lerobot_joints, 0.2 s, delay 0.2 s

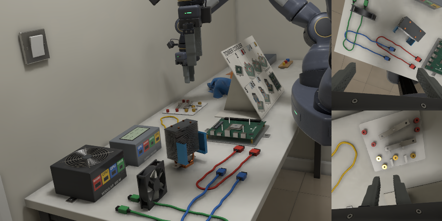R joints 0 45 -14 77 -12 56 23, 557 -299 144, -1 0 -100, -44 -90 0, 23. L joints -12 13 -14 88 -17 79 1, 444 291 344, 0 0 -100, 0 -100 0, 110. Torso joints 565. Base. Camera 320 1186 500, 22 -93 -31, -98 -20 -10
{"right_j1.pos": -0.2, "right_j2.pos": 44.7, "right_j3.pos": -14.4, "right_j4.pos": 77.1, "right_j5.pos": -11.7, "right_j6.pos": 56.5, "right_j7.pos": 22.9, "right_grip.pos": 21, "left_j1.pos": -11.7, "left_j2.pos": 13.3, "left_j3.pos": -14.0, "left_j4.pos": 88.3, "left_j5.pos": -17.0, "left_j6.pos": 78.6, "left_j7.pos": 1.4, "left_grip.pos": 100, "t1.pos": 564.6, "forward.pos": 0.0, "left.pos": 0.0, "turn_left.pos": 0.0}

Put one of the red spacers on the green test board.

{"right_j1.pos": 2.3, "right_j2.pos": 60.2, "right_j3.pos": -15.0, "right_j4.pos": 61.5, "right_j5.pos": -8.2, "right_j6.pos": 55.7, "right_j7.pos": 29.9, "right_grip.pos": 21, "left_j1.pos": -10.6, "left_j2.pos": 13.2, "left_j3.pos": -14.6, "left_j4.pos": 88.1, "left_j5.pos": -17.1, "left_j6.pos": 78.3, "left_j7.pos": -0.2, "left_grip.pos": 100, "t1.pos": 564.7, "forward.pos": -0.1, "left.pos": 0.1, "turn_left.pos": 0.0}
